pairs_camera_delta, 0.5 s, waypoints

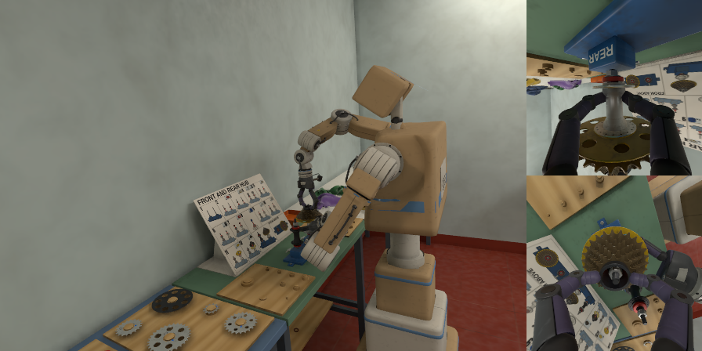R 198 147 1422, 11 98 19, 45 13 -88, 37, tips 0 -26 130, 0 27 130. L 210 232 1434, -21 26 94, -95 16 -26, 18, tips 0 17 145, 0 -17 146. Base. Camera 1426, -11 -97 -20

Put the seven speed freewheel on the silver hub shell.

R: position x=+1 y=+0 z=+0 rotation rx=+3.1 ry=+20.8 rz=+4.4 grip=-15 thumb thumb_x=+0 thumb_y=+15 thumb_z=-8 index index_x=+0 index_y=-21 index_z=-8 | L: position x=+0 y=+0 z=+0 rotation rx=-0.1 ry=+0.0 rz=+0.1 grip=-15 thumb thumb_x=+0 thumb_y=-29 thumb_z=-16 index index_x=+0 index_y=+43 index_z=-28
